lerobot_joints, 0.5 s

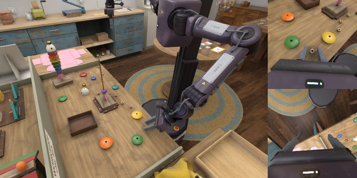R joints -35 138 49 108 -78 36 146, 461 -220 309, 1 -1 -100, -1 100 -1, 110. L joints 85 121 -127 101 -13 25 -127, 309 552 22, 67 -25 -70, -34 -94 0, 34. Torso joints 723. Camera 434 1018 626, -10 -78 -61, -99 12 0
{"right_j1.pos": -35.0, "right_j2.pos": 138.1, "right_j3.pos": 49.5, "right_j4.pos": 108.4, "right_j5.pos": -78.3, "right_j6.pos": 35.8, "right_j7.pos": 145.7, "right_grip.pos": 100, "left_j1.pos": 84.7, "left_j2.pos": 121.3, "left_j3.pos": -127.1, "left_j4.pos": 100.7, "left_j5.pos": -13.2, "left_j6.pos": 25.4, "left_j7.pos": -126.6, "left_grip.pos": 31, "t1.pos": 723.4}

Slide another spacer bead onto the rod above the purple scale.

{"right_j1.pos": -35.1, "right_j2.pos": 138.0, "right_j3.pos": 49.4, "right_j4.pos": 108.5, "right_j5.pos": -78.2, "right_j6.pos": 35.7, "right_j7.pos": 145.8, "right_grip.pos": 100, "left_j1.pos": 85.0, "left_j2.pos": 120.7, "left_j3.pos": -128.2, "left_j4.pos": 100.4, "left_j5.pos": -12.2, "left_j6.pos": 24.8, "left_j7.pos": -126.8, "left_grip.pos": 11, "t1.pos": 723.6}
